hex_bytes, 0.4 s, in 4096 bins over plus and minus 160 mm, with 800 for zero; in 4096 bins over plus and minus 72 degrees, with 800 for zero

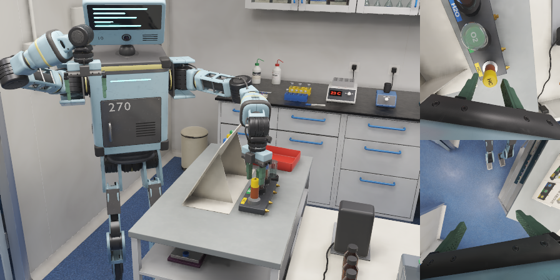R -430 408 1484, 0 100 0, 96 0 29, 110. L 179 712 1453, 0 100 1, 66 0 -76, 50. Base. Camera 840, 1 36 93, 100 -1 0

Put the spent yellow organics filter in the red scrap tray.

8008008008008008000008007FF92E8008008008BE800800800
